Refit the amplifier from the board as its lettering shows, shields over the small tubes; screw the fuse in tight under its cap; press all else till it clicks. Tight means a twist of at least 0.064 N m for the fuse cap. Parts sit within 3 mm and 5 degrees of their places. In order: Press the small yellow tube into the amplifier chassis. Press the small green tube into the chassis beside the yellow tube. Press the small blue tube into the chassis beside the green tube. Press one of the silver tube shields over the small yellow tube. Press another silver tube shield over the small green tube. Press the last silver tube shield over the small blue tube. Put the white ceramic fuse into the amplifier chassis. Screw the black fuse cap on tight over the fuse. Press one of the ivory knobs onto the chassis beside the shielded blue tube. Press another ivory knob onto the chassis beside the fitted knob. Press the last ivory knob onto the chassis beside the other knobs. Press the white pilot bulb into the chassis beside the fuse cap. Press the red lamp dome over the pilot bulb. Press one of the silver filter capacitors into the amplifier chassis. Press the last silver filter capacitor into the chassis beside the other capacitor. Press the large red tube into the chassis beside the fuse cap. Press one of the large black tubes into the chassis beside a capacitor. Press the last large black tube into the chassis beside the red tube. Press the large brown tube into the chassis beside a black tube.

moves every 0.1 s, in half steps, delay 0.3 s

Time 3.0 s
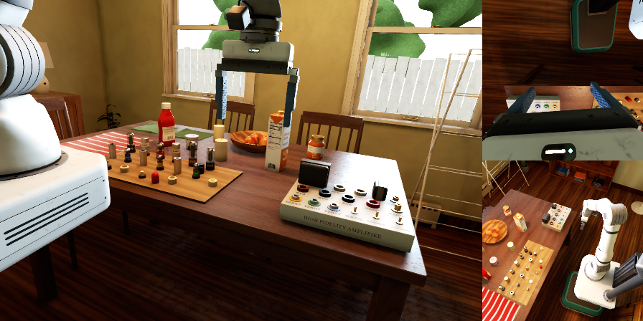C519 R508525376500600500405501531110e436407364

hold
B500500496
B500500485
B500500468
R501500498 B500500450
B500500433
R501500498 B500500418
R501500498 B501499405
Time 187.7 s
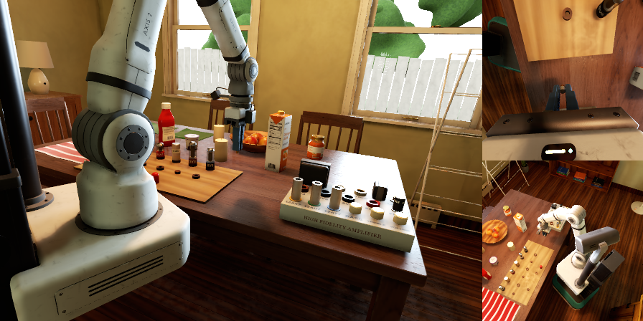C519 R508563460499600501540499592011e466442407

R613502478
R613502478
R611502477
R610502475
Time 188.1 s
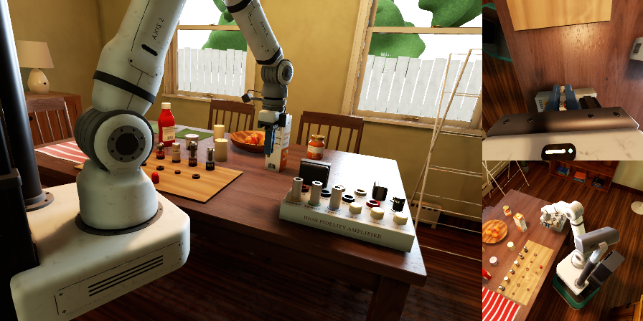C519 R531563454500600501540500592011e478446409

R611502477
R611502477
R609502477
R609500477
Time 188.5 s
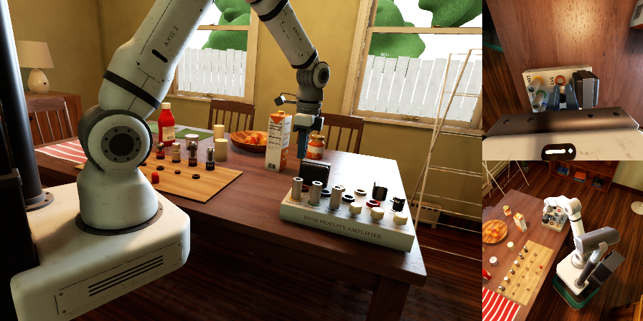C519 R555563449500600500540500592011e492453409

R609500477
R609500477
R609502477
R609504477
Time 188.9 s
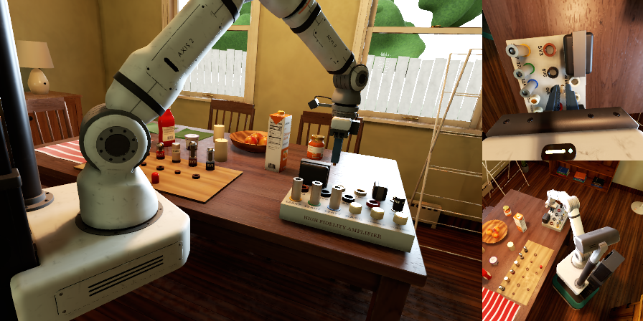C519 R579563444500600500540500592011e506463409

R607516478
R598530480
R572550486
R541562492
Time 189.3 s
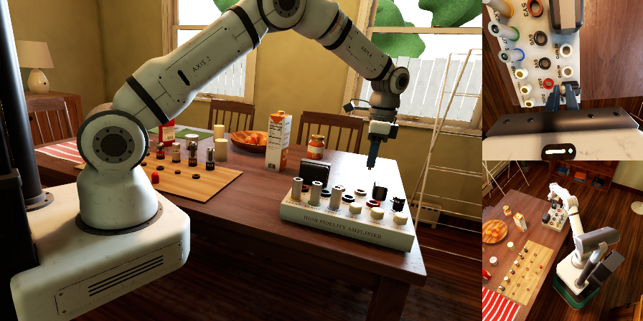C519 R602564439500600500540500592011e521479409

R517554498
R504538499
R498518499
hold
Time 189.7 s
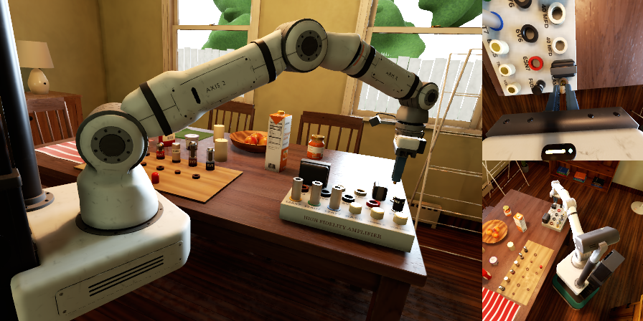C519 R615575436500600500540500592011e530493409

hold
R500500500
hold
hold
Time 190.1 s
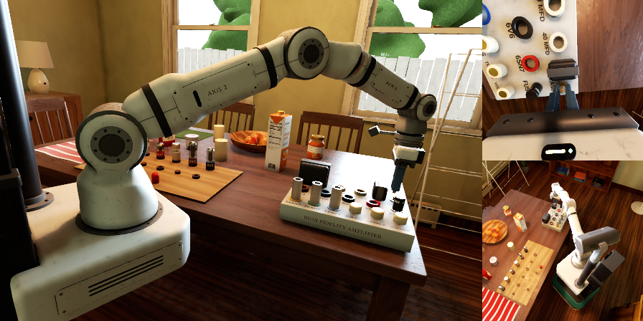C519 R615578436500600500540500592011e530494409

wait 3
R502504499502500499500
R505508497
R505510495502500501500
R505508497
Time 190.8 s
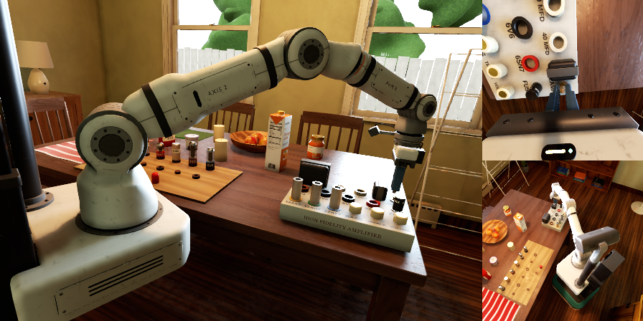C519 R616579436500600500540500592011e530494409

hold
hold
hold
hold
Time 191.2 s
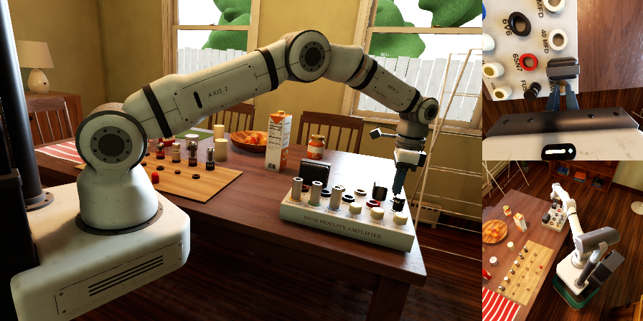C519 R617581436500600502540499592011e531496409

R502502499
R505506497
R505508497
R502506499
R500504500
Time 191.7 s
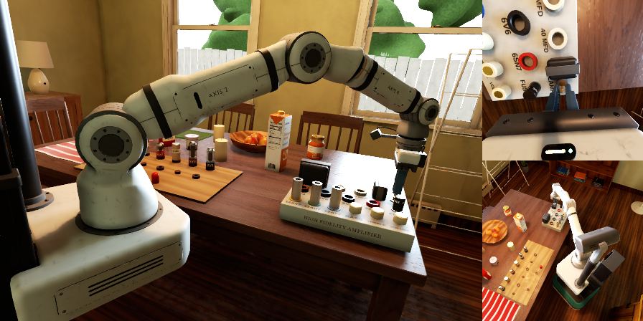C519 R617581435500600502540498592011e531496409

R498506499
R498512499
R500514500
R500516500
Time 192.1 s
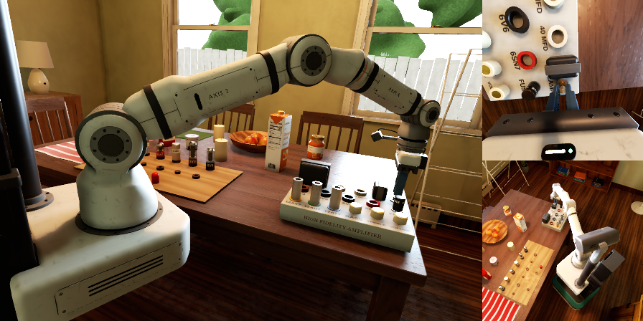C519 R617582435500600502540498592011e532497409

R500522500
R500524500500500500500
hold
hold
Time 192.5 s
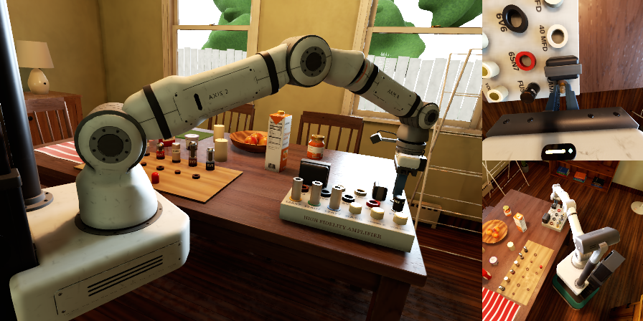C519 R617583435501600502540498592011e532498409

R500510500
R500498500
R500496500
hold
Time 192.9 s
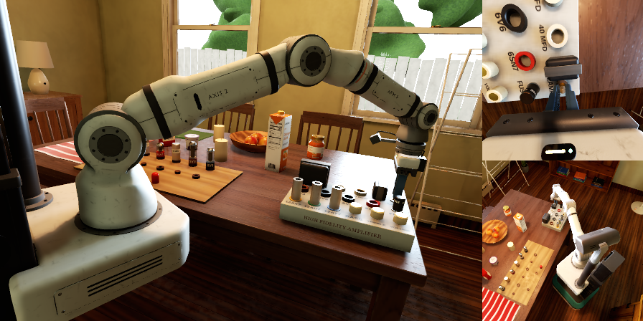C519 R617583435501600502540498592011e532497409

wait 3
R500498500
R500500500500500500512
hold
hold
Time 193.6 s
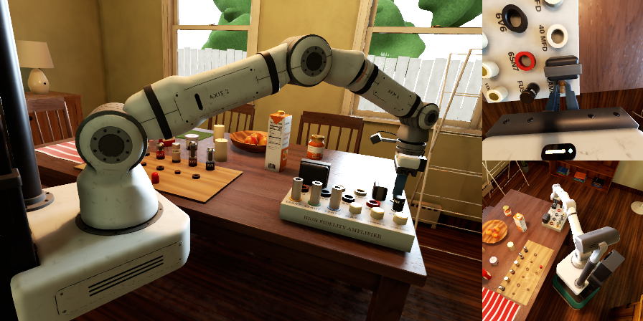C519 R617583435501600502540498592011e532497409

hold
hold
hold
R498478499
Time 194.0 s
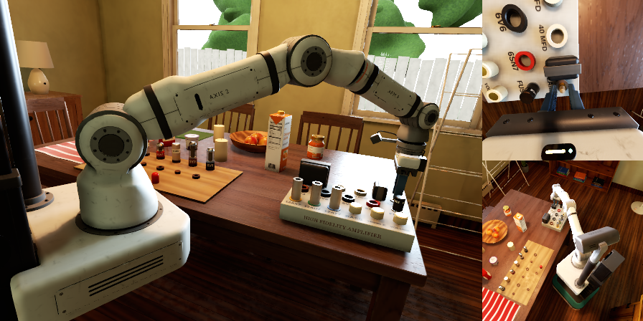C519 R617583435501600502540498592023e532497409

R496456499500500500517
R483436504
R461434508
R432440515
R410454520
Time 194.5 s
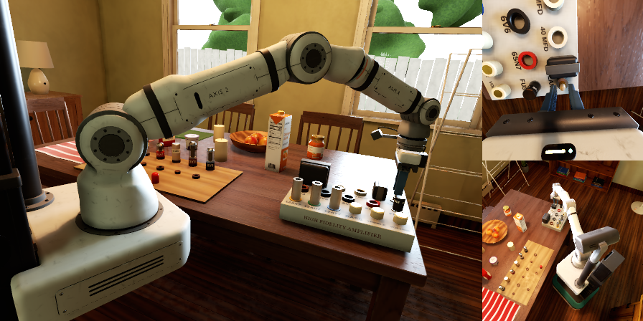C519 R617577435501600502540498592023e530492408

R397470523
R393484522
R391492523
R391494523498500501500
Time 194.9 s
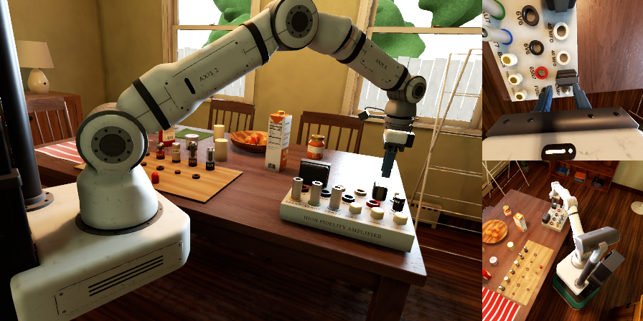C519 R601566439501600502540498592040e517473409

R391496523
R391498523
R391500521
R391500521
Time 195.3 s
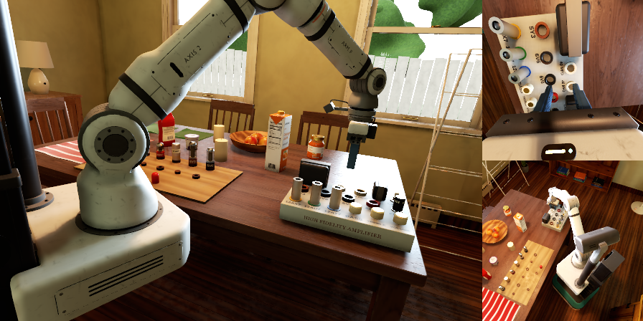C519 R578565444501600501540499592040e502459409

R391500521
R391498521
R391498521
R392498519
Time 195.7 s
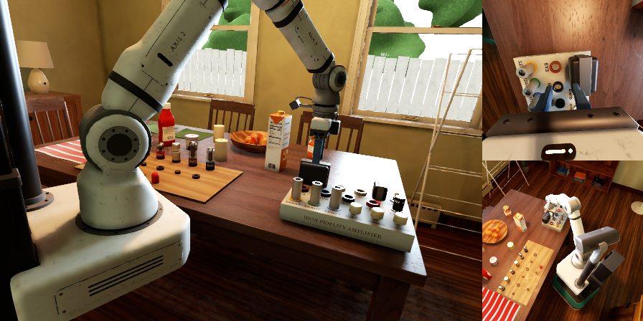C519 R555565449501600501540499592040e488451409

R392500519
R392500519
R392500519499500502500
R392500519
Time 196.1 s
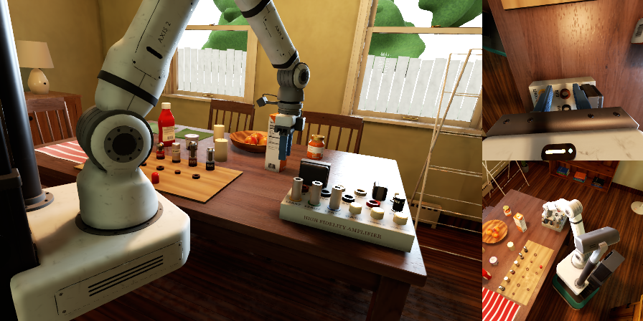C519 R531565454501600501540499592040e475445408

R390500519
R390502517
R390502517
R392504519
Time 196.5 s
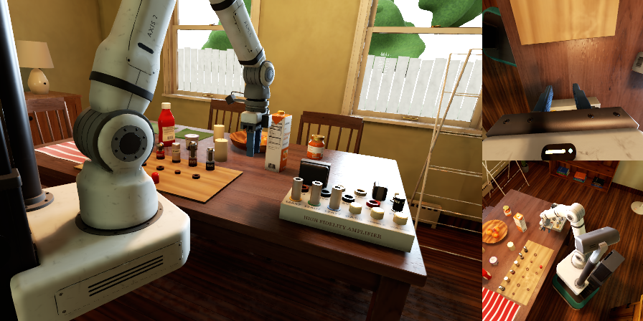C519 R508565458501600500540499592040e463441406

R390506517
R390508517
R390512517
R392514517
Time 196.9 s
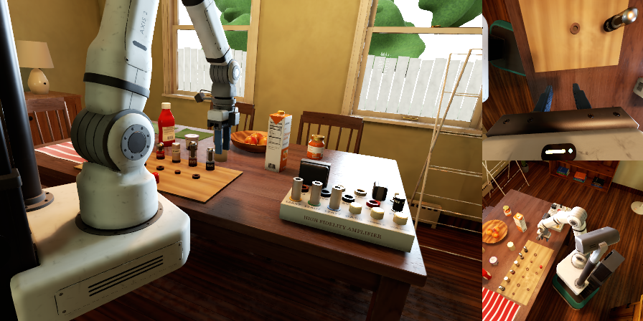C519 R484566462501600501540499592040e454439404

R393518515
R392524517
R397534516
R403544516
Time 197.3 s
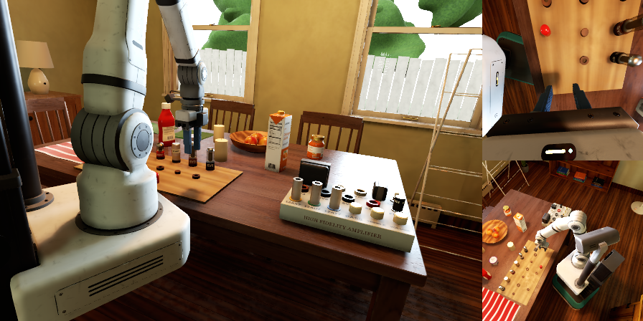C519 R461568465501600501540499592040e448439406

R427554512
R450560508
R476552506
R493536504
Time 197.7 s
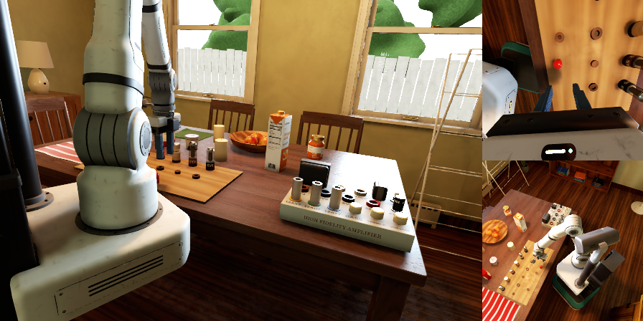C519 R440576468501600501540499592040e441442416

R499518502
hold
hold
hold
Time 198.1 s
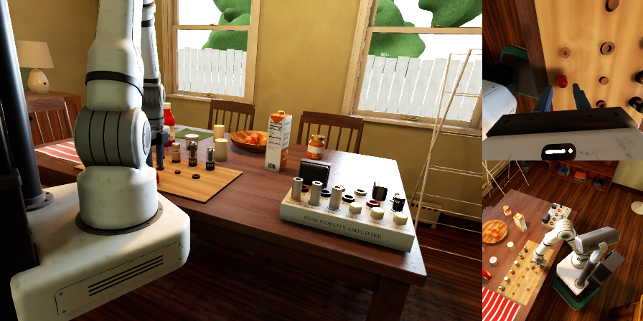C519 R435586469500600501540499592040e439446424

hold
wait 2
R500510500
R500522500
R500534500
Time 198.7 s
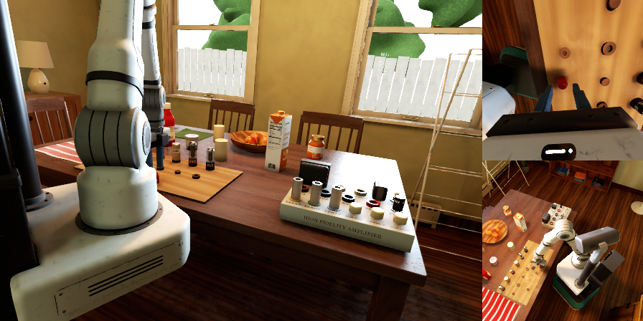C519 R435586469500600501540499592040e439446424

R500538500
R501534498
R500522500
R500510500
